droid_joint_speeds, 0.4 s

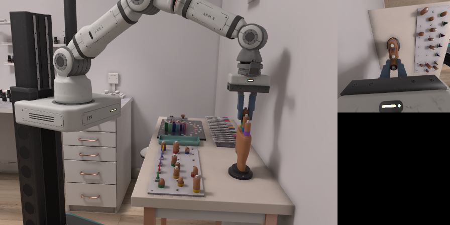R joints 4 52 63 0 66 65, 746 -43 173, -1 0 -100, -93 -36 1, 17. Torso joints 533. Base. Camera 872 -884 361, -39 89 -22, 91 41 3

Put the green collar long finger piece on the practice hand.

[0.00, 0.03, 0.02, 0.00, -0.05, 0.00, 1.00, 0.000, 0.000, 0.000, 0.000]
